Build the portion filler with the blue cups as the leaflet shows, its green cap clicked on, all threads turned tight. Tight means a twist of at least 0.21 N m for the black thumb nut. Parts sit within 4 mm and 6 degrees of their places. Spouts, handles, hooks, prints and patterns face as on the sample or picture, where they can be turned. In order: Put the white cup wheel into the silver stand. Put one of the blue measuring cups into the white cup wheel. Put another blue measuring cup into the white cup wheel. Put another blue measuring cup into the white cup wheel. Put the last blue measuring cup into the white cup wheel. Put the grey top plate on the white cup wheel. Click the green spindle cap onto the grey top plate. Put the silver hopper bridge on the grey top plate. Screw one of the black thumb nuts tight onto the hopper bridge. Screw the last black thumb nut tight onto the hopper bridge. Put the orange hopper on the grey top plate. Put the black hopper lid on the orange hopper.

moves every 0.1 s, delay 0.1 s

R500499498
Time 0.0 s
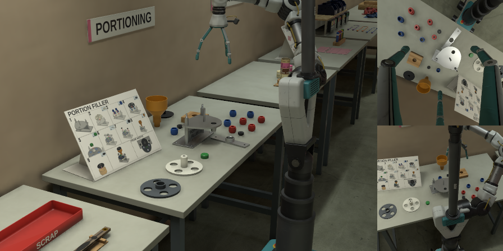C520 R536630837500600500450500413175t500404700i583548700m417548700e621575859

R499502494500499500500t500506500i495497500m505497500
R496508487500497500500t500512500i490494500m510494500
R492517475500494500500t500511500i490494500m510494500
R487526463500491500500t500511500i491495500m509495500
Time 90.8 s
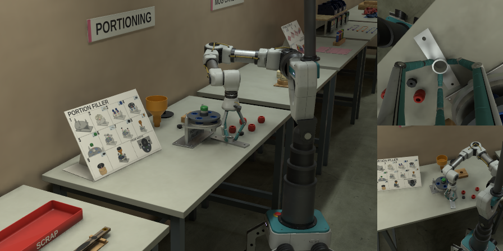C520 R551722815500600500401500513038t500475699i522514699m479513699e536638901

Ri469480487m530481487
Rt500517495i478484492m521486492
Rm520486492
R501498499
hold
Rt500520494i475483490m524485490
Rt500522493i472481488m527484489
Rt500525492i469479486m530482487
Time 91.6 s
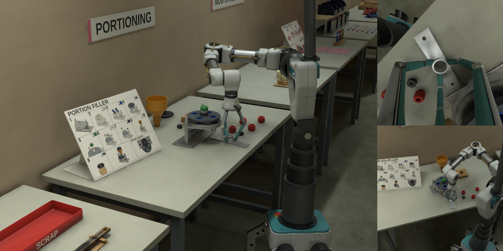C520 R551721815500600500401500513037t500475699i522514699m479512699e536638901

Ri469479487
Rt500521494i473482489m526484490
R503493500t500517496i478484492m520487493
R505485501
R516479508
R532480517t500518495i478485492
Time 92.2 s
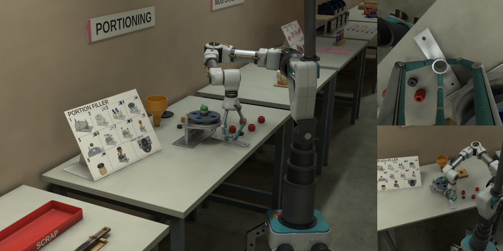C520 R552720815500600500401500513038t500474699i523513699m479512699e536637901

R540477522500502500500
R535468520500506500500t500519495i476484491m522487492
R520457512500513500500t500522493i473482489m525485490e508474514
R506451505500519500500t500524492i470480487m528483488e509468510
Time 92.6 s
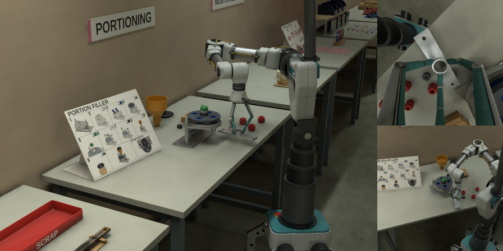C520 R562713821500600500401500515038t500474699i523513699m479512699e537633906

R495449501501522500500t500525492i469479487m530482488
R488450500501524500500
R480453500500525500500
R474455500500525500500
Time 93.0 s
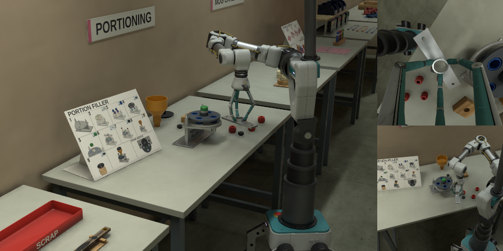C520 R562697823500600500407500536037t500475699i523513699m480512699e540623908

R468459500500525500500
R465462500500525500500
R461467500500525500500
R458470501500525500500e507486505
